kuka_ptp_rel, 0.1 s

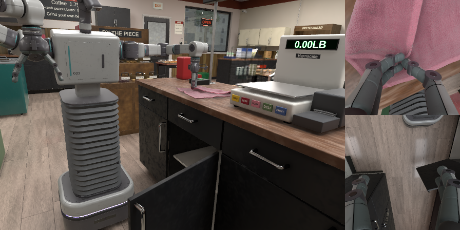R joints 144 57 -122 106 -67 90 132, 489 -251 1059, 0 0 -100, 0 100 0, 126, tips 0 -75 146, 12 74 147, -12 74 147. L joints 100 121 -86 110 -88 94 -50, 298 605 948, 0 0 -100, 77 -63 0, 0, tips 0 7 146, 12 -4 147, -12 -6 147. Torso joints 197. Camera 1464 -238 1185, -82 49 -30, 50 86 3

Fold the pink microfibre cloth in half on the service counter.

L: PTP_REL {A1 -0.02, A2 0.58, A3 0.03, A4 0.50, A5 0.07, A6 0.03, A7 -1.56}
